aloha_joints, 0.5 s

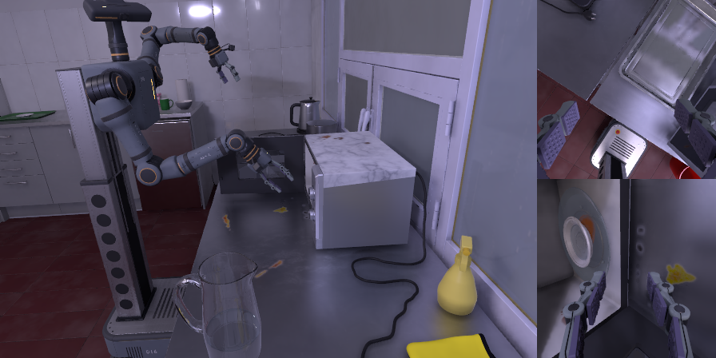R joints 11 -4 101 -3 -69 89, 621 -196 129, 68 1 -74, -74 1 -68, 51. L joints 19 124 130 106 -70 -106, 423 344 441, 41 15 -90, 57 -81 12, 106. Torso joints 770. Camera 569 -1329 597, 0 93 -37, 100 -2 -6
[0.333, 2.161, 2.274, 1.858, -1.219, -1.851, 1.00, 0.186, -0.066, 1.764, -0.047, -1.205, 1.562, 0.48, 0.770]

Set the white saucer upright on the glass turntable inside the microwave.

[0.335, 2.160, 2.275, 1.856, -1.220, -1.850, 1.00, 0.162, -0.068, 1.798, -0.046, -1.215, 1.559, 1.00, 0.770]
